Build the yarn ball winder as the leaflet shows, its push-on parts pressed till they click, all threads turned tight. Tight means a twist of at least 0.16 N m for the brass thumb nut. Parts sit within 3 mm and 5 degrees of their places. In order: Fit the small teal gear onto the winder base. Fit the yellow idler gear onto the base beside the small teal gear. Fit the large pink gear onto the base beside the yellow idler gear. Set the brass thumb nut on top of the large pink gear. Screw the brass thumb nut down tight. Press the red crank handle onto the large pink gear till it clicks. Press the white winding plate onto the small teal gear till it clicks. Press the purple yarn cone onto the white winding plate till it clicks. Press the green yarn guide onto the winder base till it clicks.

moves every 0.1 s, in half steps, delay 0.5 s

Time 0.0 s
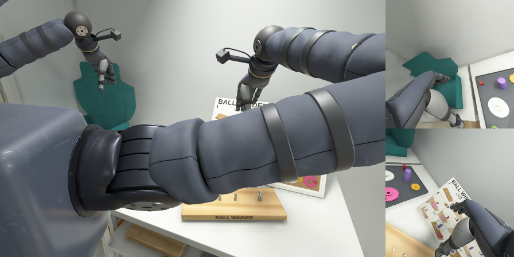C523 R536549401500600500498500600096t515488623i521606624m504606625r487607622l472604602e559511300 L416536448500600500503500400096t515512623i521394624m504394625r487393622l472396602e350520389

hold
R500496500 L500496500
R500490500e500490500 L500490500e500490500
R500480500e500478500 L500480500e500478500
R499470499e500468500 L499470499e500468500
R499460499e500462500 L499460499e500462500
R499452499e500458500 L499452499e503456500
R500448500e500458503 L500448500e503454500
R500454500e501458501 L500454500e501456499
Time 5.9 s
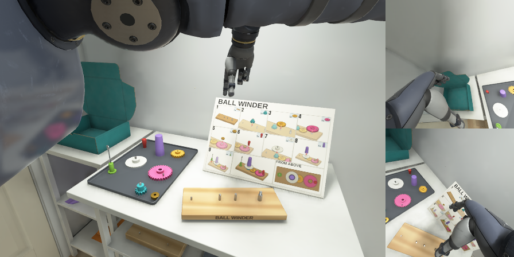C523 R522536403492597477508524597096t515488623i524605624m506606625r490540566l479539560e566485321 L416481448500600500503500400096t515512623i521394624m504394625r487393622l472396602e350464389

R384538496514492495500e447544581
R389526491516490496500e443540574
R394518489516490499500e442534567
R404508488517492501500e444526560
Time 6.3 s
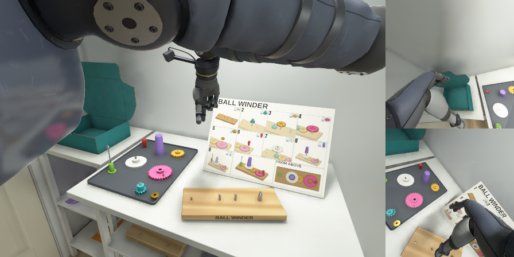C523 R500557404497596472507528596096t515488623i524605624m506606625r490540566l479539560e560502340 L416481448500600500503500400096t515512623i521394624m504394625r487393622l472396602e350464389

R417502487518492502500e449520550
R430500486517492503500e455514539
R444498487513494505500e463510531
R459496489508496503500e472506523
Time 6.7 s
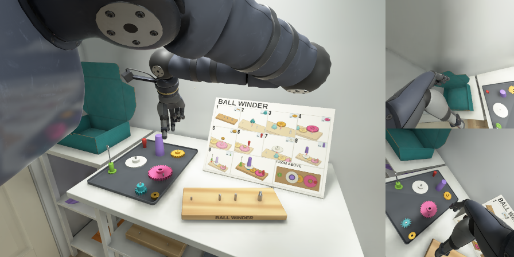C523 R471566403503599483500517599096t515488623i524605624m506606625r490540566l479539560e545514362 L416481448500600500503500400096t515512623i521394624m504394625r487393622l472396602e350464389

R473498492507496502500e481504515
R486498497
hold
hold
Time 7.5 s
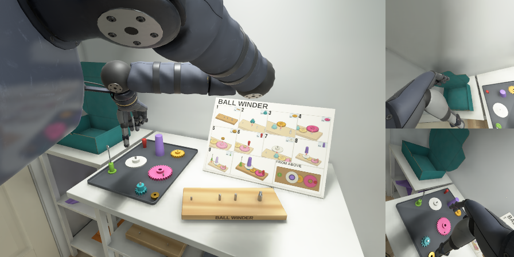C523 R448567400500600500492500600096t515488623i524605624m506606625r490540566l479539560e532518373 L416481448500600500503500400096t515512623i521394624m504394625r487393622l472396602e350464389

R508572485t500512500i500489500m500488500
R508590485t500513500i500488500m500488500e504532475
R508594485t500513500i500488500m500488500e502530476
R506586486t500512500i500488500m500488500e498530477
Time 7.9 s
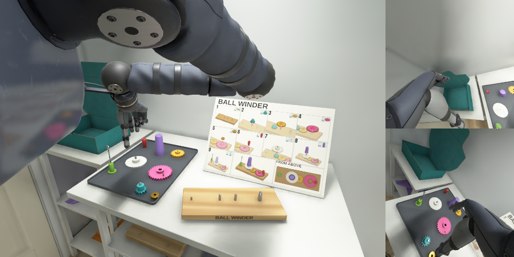C523 R449568399500600500492500600093t515492624i524598626m506602625r490540566l479539560e532518373 L416481448500600500503500400096t515512623i521394624m504394625r487393622l472396602e350464389

R505574490t500511500i500495500m500489500e496528481
R502554496t500503500i500496500m500495500
R500536497t500502500m500496500
R501516499t500502500i500497500
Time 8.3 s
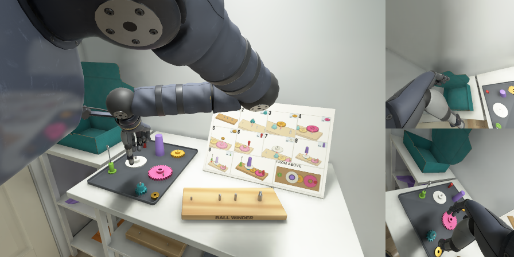C523 R451584396500600500492500600060t515508624i524582625m506586625r490540566l479539560e533524368 L416481448500600500503500400096t515512623i521394624m504394625r487393622l472396602e350464389

R501504499t501519496i499491498m500490497r500500498l500500498
Rt500505499i500498499m500497499r500500499l500500499
Rt500497500i500503500m500502500l500500501
Rm500505502r500500501l500500501
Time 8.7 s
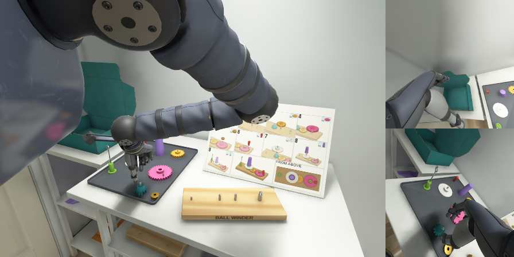C523 R452599394500600500492500600040t515519624i524573625m506574625r490540566l479539560e532530364 L416481448500600500503500400096t515512623i521394624m504394625r487393622l472396602e350464389

Rt500495501
hold
hold
R506514500
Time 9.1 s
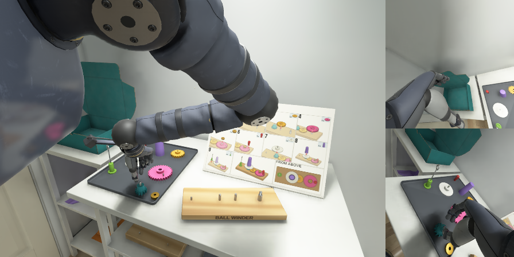C523 R452600394500600500492500600029t515526623i523570624m506570624r490540565l479539559e532531363 L416481448500600500503500400096t515512623i521394624m504394625r487393622l472396602e350464389

R511530500
R508538500
R503536500t500504500i500497500m500495499
R499528499t500505500i500496500
R500518500t500505500m500495500e496502501
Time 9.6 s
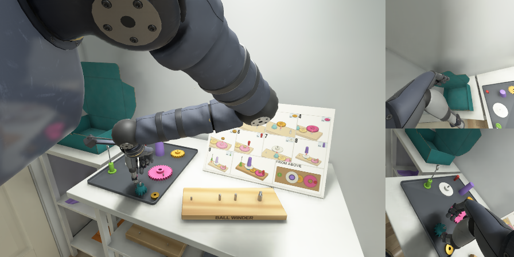C523 R452600394500600500492500600037t515521624i523572625m506573626r490540566l479539560e532531363 L416481448500600500503500400096t515512623i521394624m504394625r487393622l472396602e350464389

R500510500t500504500i500496500m500496500
Rt500504500i500496500m500496500
Rm500495500
Rt500504500i500496500m500496500
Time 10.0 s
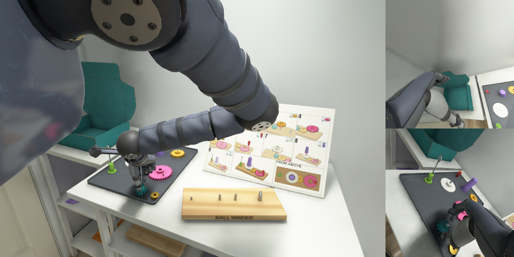C523 R453608394500600500492500600033t515523624i523571625m506570625r490540566l479539560e532533361 L416481448500600500503500400096t515512623i521394624m504394625r487393622l472396602e350464389

Rt500504500i500496500m500495500
Rt500499500i500496500m500501500
R501496499t500504499i500499500m500498499
R504482499t501513496i499497498m500495497r500500498l500501498
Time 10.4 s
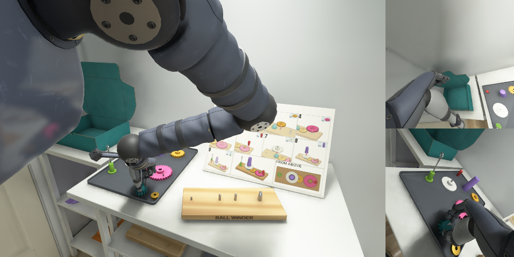C523 R453610394500600500492500600022t515528624i523566625m506564625r490540566l479539560e531534362 L416481448500600500502500400096t515512623i521394624m504394625r487393622l472396602e350464389

R511464498499502501500t502520494i499494498m500491497r500500497l501500497
R536452491499508501500t501515495i499494498m500493497r500500497l501501497
R561450484500512500500t501513496r500500497l501501497
R581458479500512500500i499492498m500492497r500500497e564452463
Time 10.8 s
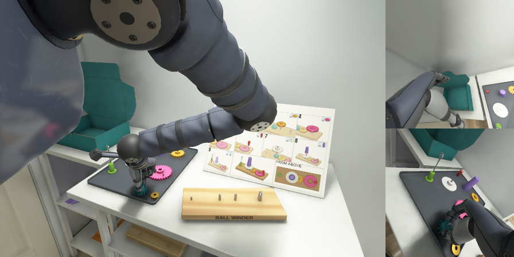C523 R453610394500600500492500600019t515528625i524563625m506562625r490540566l479539560e531534361 L416481448500600500503500400096t515512623i521394624m504394625r487393622l472396602e350464389

R594466475500514500500t501515495m499491496r500500497l500500498e568444453
R599474474500514500500t501518494i499491497m499490496r500500497l500500498e567442440
R599482474500512500500l500500498e561438433
R600488476500512500500m500491496r500501497l500501498
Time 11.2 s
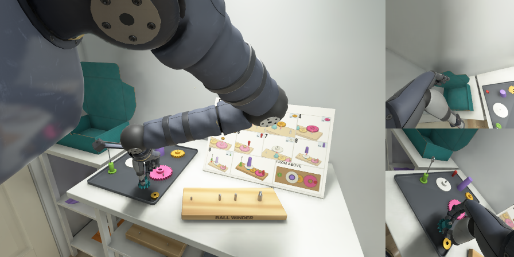C523 R459602393500600500496500600016t516532624i524564625m506562625r490540563l479540557e536530360 L416481448500600500503500400096t515512623i521394624m504394625r487393622l472396602e350464389

R600492476500514500500t500512496i499494498m500494497l500501498
R601496474499514499500
R600500476499512499500r499501499l500501499
R590508477500512500500t500513496m500494498
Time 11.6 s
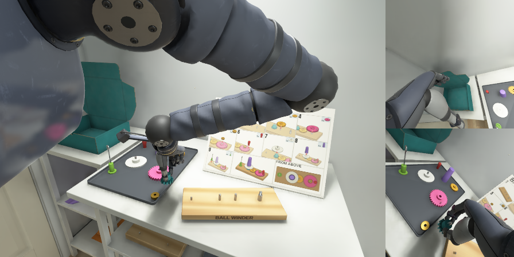C523 R480595388499600500506500600015t516532624i524563625m506561625r490540559l479540554e551519349 L416481448500600500503500400096t515512623i521394624m504394625r487393622l472396602e350464389

R577514480500510500500
R553518486500506500500r500501499
R529520493500504500500
R511512498
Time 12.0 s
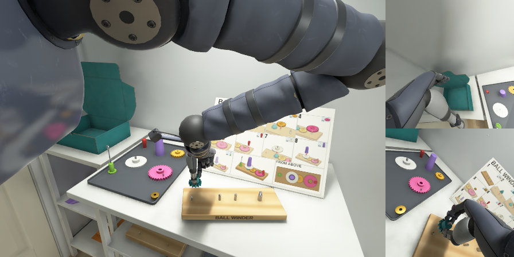C523 R502593382500600499516501599016t516531624i524563625m506561624r490541557l478541552e562504334 L416481448500600500502500400096t515512623i521394624m504394625r487393622l472396602e350464389

hold
hold
hold
hold
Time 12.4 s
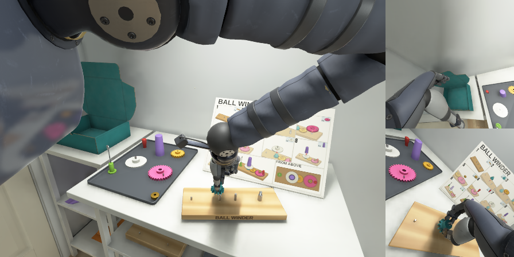C523 R517597378499600500522500597016t515531624i524563625m506562625r490542556l478542551e565496324 L416481448500600500503500400096t515512623i521394624m504394625r487393622l472396602e350464389

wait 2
R500506500504500496500
R500512500506500495500t502513496r500501500
R500514500504500496500
R500512500
R500508500
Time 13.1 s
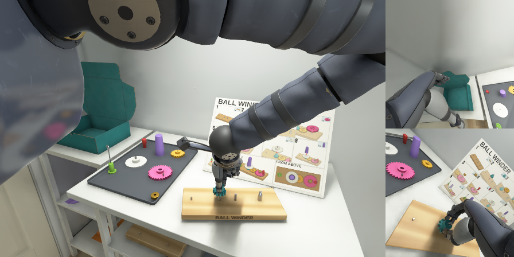C523 R518598378500600500523500597016t515531624i524563625m506562625r490542556l478542551e565496324 L416481448500600500503500400096t515512623i521394624m504394625r487393622l472396602e350464389

hold
hold
hold
R499508499
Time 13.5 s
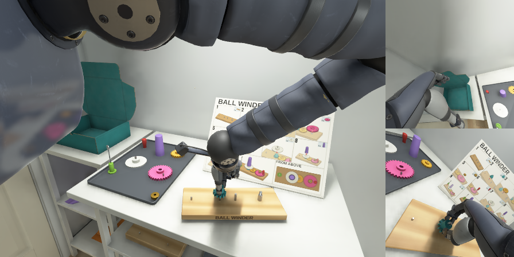C523 R518600379503600503523496597016t516531624i524563625m506561625r490543556l478542551e564499326 L416481448500600500503500400096t515512623i521394624m504394625r487393622l472396602e350464389

R499518499
R500520500
R499516501t501510498i499495499m500495498
Rt500503499i500498499m500498499
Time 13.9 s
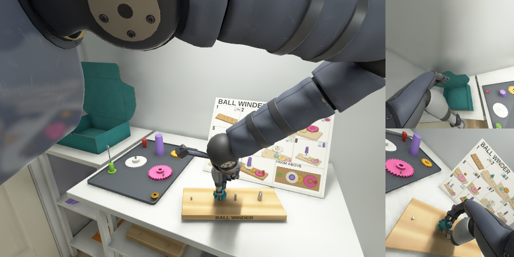C523 R518601379503600503523496597016t516531624i524563625m506561625r490543556l478542551e564499326 L416481448500600500503500400096t515512623i521394624m504394625r487393622l472396602e350464389

Rt500499500i500501500m500501500
Rt500498500i500503500m500502500
Rt500497500i500504500m500503500
R500496500t500496500i500504500m500504500
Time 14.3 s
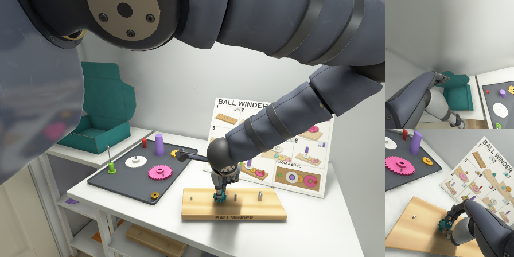C523 R518604379503600503523497597016t516531624i524563625m506561625r490543556l478542551e563501327 L416481448500600500503500400096t515512623i521394624m504394625r487393622l472396602e350464389

R500490500t500493500i500507500m500510500r500498503l501498502
R500476500t500494500m500508500r500499503l500499503
R499462501t500498500i500502500m500503500r500498506l501498505
R494452514l500499503
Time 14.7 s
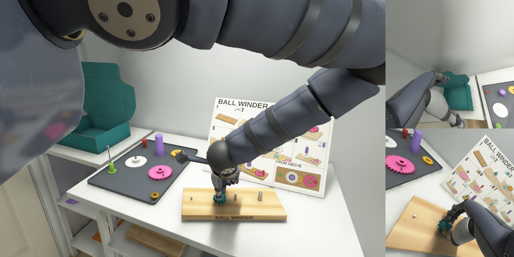C523 R518605379503600503523497597020t515529624i524565625m506563625r490543556l478542551e563502327 L416481448500600500503500400096t515512623i521394624m504394625r487393622l472396602e350464389

R486448529499502501500
R472460558499504501500r500500502l500500502
R461476585r500500502e487530553
R455490596499504501500r500500502e479540571
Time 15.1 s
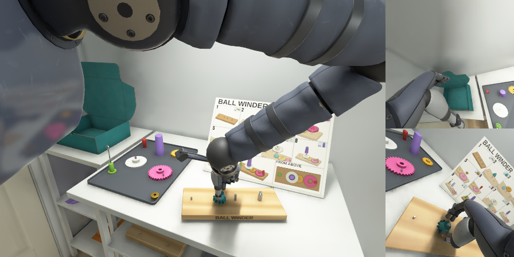C523 R518602379503600503523497597034t515523624i524571625m506572625r490542558l478541553e564500326 L416481448500600500503500400096t515512623i521394624m504394625r487393622l472396602e350464389

R455498599499504501500r500500502l500500502e472542575
R455504596500504500500e463544578
R454506594500504500500e459542576
R454508594500504500500e455536575
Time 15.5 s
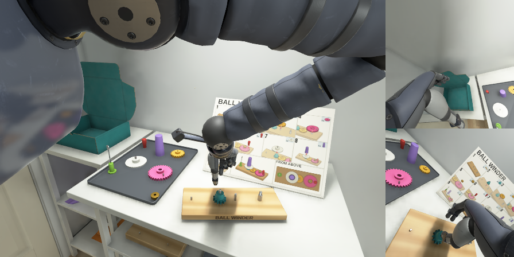C523 R513592388502600502525497597033t515523624i524571625m506571625r490541563l478540557e563500331 L416481448500600500503500400096t515512623i521394624m504394625r487393622l472396602e350464389

R457510595500504500500l501499500e450530573
R455514596e445530570
R455516596500504503500e439528567
R455516593e435524565
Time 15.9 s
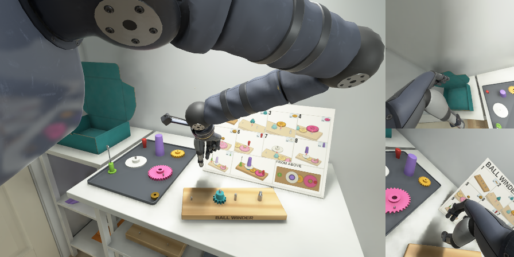C523 R503592410501600501528498596033t515523624i524571625m506571625r490541565l478540559e556509347 L416481448500600500503500400096t515512623i521394624m504394625r487393622l472396602e350464389

R457518592500504500500e431522561
R460520583e430522554
R465518574501502501500e435518544
R477518551
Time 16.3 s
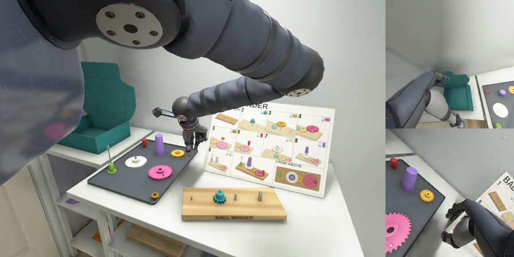C523 R494594428501600501530499595033t515523624i524571625m506571625r490541566l479539559e547514360 L416481448500600500503500400096t515512623i521394624m504394625r487393622l472396602e350464389

R487516531
R495510513
R500502503501502499500
hold
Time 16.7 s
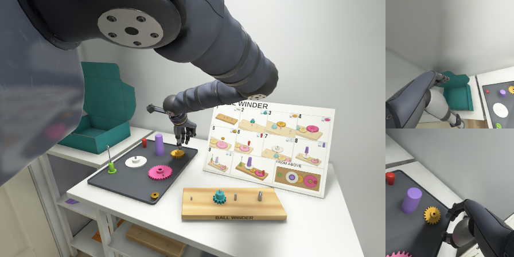C523 R485598448500600499532501595033t515523624i524571625m506571625r490541566l479539559e531519373 L416481448500600500503500400096t515512623i521394624m504394625r487393622l472396602e350464389

R499500499500500500500
hold
R500500500
hold
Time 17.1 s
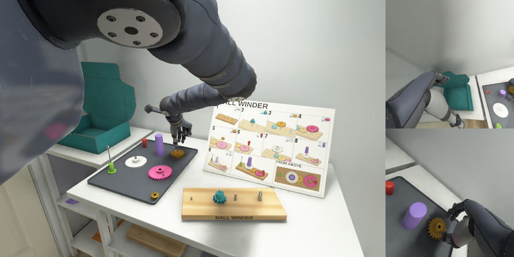C523 R481601457499600500533501594033t515523624i524571625m506571625r490541566l479539559e523521378 L416481448500600500503500400096t515512623i521394624m504394625r487393622l472396602e350464389

hold
R497512500
R493526501
R493534501
R493534501
R497528500
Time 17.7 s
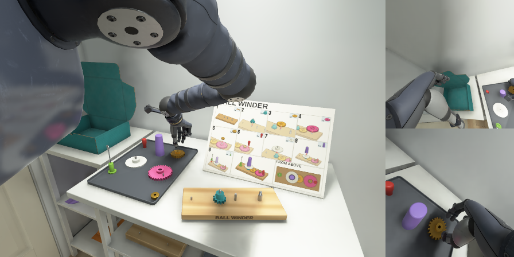C523 R481601457500600500533500594033t515523624i524571625m506571625r490541566l479539559e523522378 L416481448500600500503500400096t515512623i521394624m504394625r487393622l472396602e350464389

R499520499
R500516500
R500514500
hold
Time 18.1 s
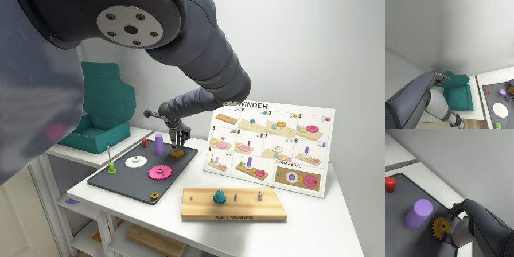C523 R480608457500600500533500594033t515523624i524571625m506571625r490541566l479539559e519525378 L416481448500600500503500400096t515512623i521394624m504394625r487393622l472396602e350464389

Rt501506499i499499500m500498499
Rt501514497i499495499m500494498r500500497l500501498
R501508499t502521494i499491498m500491497l501500497
Rt502519495i499490498m500491498r500500497l501500497
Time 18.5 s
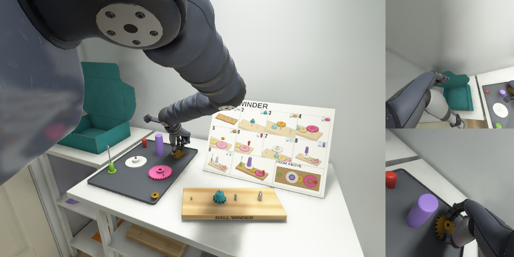C523 R479611457500600500533500594034t515522624i524571625m506571625r490541566l479539559e518527378 L416481448500600500503500400096t515512623i521394624m504394625r487393622l472396602e350464389

R501504499t502516495m500493498r500500497l501500498
R499500499t502516495i499492499m500492498r500500497l500500498
Rt502517494i499491498m500490497r500500497l500500498
Ri499490498m500489497r500500497l500500498
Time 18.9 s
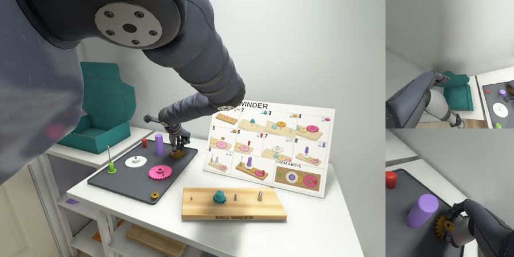C523 R479612457500600500533500594019t515532622i523567624m506565623r490541563l479539557e517527378 L416481448500600500502500400096t515512623i521394624m504394625r487393622l472396602e350464389

Rt501519494l500501498
Rt501520493i499490498m499489496r500501498l500501498
hold
hold
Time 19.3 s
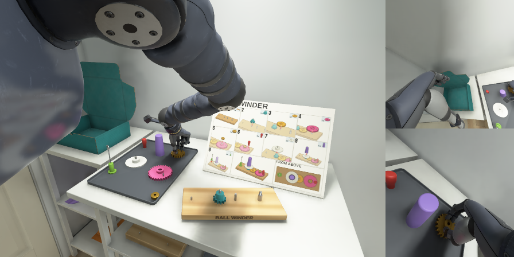C523 R479612457500600500533500594016t516534622i523565624m506564624r490540560l479539555e518527378 L416481448500600500503500400096t515512623i521394624m504394625r487393622l472396602e350464389

Rr499501499l500501499
R501502499
hold
Rr500501499l500501499
hold
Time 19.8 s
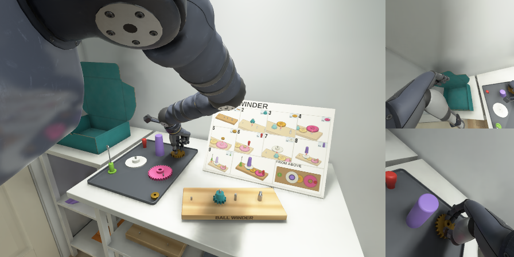C523 R479611457500600500533500594015t515533623i524563625m505563624r490541557l479540552e518527378 L416481448500600500503500400096t515512623i521394624m504394625r487393622l472396602e350464389

hold
R501484499e510486505
R505462493
R515442481
R524434461500502500500
R536438442
R545448428500502500500e575466455
R551460420e574464448
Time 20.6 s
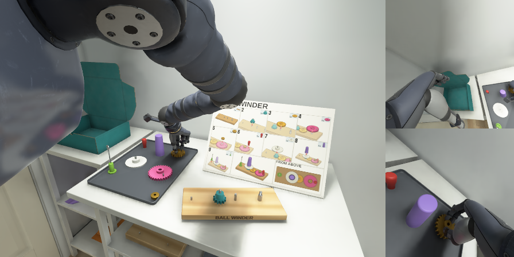C523 R480609457500600500533500594015t516533623i524564625m505564624r490543556l478542551e519526378 L416481448500600500503500400096t515512623i521394624m504394625r487393622l472396602e350464389

R553470419499502501500
R554480414
R554484414
R554488414500502500500
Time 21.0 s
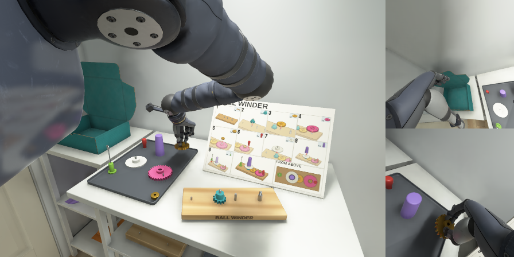C523 R486596447500600501534499594015t516533623i524564625m505564624r490543556l478542551e531520373 L416481448500600500502500400096t515512623i521394624m504394625r487393622l472396602e350464389

R554492414
R556496413499502499500
R556500413
R554506414499502501500
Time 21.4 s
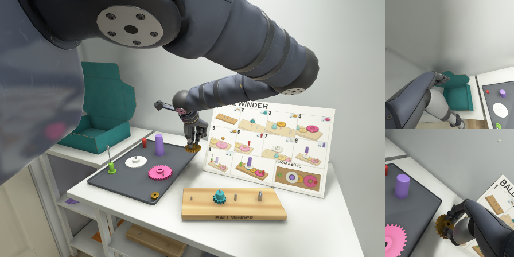C523 R498590428500600500536500593015t516534623i524564625m505564624r490543556l478542551e547513360 L416481448500600500502500400096t515512623i521394624m504394625r487393622l472396602e350464389

R554510414499502501500
R554516414
R553520416500502500500
R547528427
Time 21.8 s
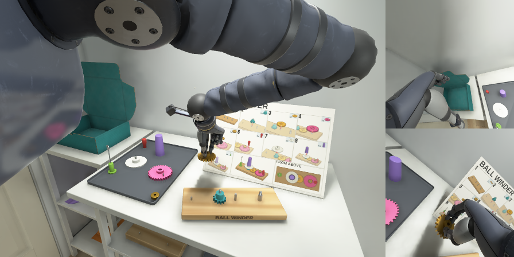C523 R512588407500600501537499593015t516534623i524564625m505564624r490543556l478542551e560504339 L416481448500600500502500400096t515512623i521394624m504394625r487393622l472396602e350464389

R538534441500502500500
R523532463
R512526483
R503516494
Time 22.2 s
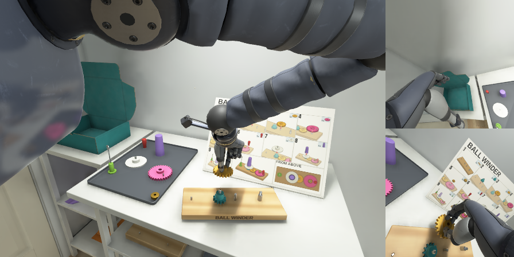C523 R523591390500600500538500592015t516534623i524564625m505564624r490543556l478542551e564497328 L416481448500600500502500400096t515512623i521394624m504394625r487393622l472396602e350464389

hold
R500500500499500499500
hold
hold
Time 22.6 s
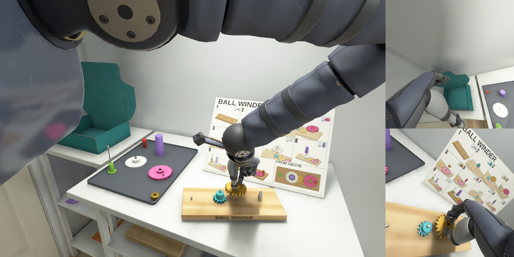C523 R530598379500600501539500592015t516534623i524564625m505564624r490543556l478542551e565492321 L416481448500600500503500400096t515512623i521394624m504394625r487393622l472396602e350464389

hold
hold
hold
R499504499
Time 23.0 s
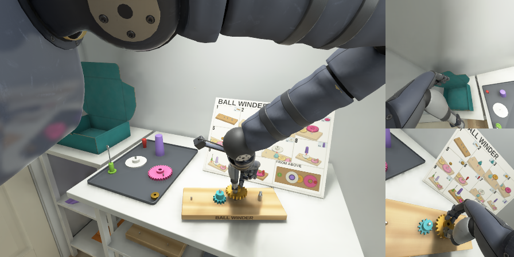C523 R530599379500600500539500592015t516534623i524564625m505564624r490543556l478542551e565493322 L416481448500600500503500400096t515512623i521394624m504394625r487393622l472396602e350464389

R497510497
R497512497
R499512499
R500508500
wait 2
R500508500
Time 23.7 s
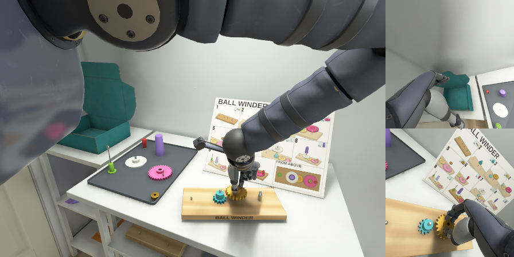C523 R530600379500600500539500592015t516534623i524564625m505564624r490543556l478542551e565494322 L416481448500600500503500400096t515512623i521394624m504394625r487393622l472396602e350464389

R500516500
R500518500
R500516500t500515495i499492497m500492497
Rt500505498i499497499m500497499
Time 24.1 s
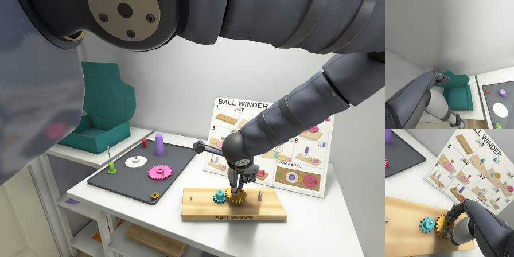C523 R530602378500600500539500592015t516534623i524564625m505564624r490543556l478542551e565495323 L416481448500600500503500400096t515512623i521394624m504394625r487393622l472396602e350464389

Rt500499500i500501500m500501500
Rt500498500i500503500m500502500
Rt500498500i500504500m500503500
R500496500t500497500i500504500m500504500
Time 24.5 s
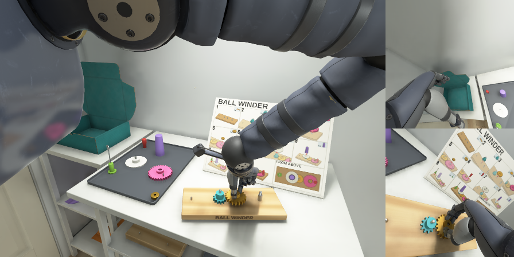C523 R530605378500600500539500592015t516533623i524564625m505564624r490543556l478542551e565497324 L416481448500600500503500400096t515512623i521394624m504394625r487393622l472396602e350464389

R500490500t500493500i500505500m500506500r500500503l500498504
R499476501t500493501m501504501r500499504l500499503
R493462504500504500500t500493501i500504501m501504501r500498507l501498506
R472450517500514500500r500499504l501499503
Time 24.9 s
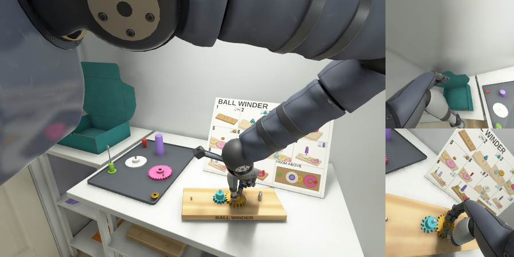C523 R530606378500600500539500592020t515531623i524566625m505566624r490543556l478542551e564498325 L416481448500600500503500400096t515512623i521394624m504394625r487393622l472396602e350464389

R451448532500522500500r500500503l500500503
R430460545500526500500r500500502l500500502e487538556
R417478555500528500500t500499500r500500502
R414490560500528500500r500500502
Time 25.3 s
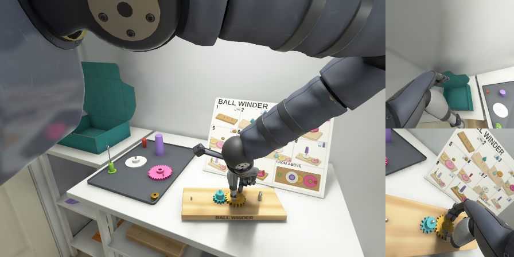C523 R530602379500600500540500592032t515524624i524571625m506571625r490542559l478541554e565495323 L416481448500600500503500400096t515512623i521394624m504394625r487393622l472396602e350464389

R411500557500528500500r500500502l501500501
R411504557500526500500r500499501
R411508557500526500500l500500501e424566592
R413512556500526500500e416558586
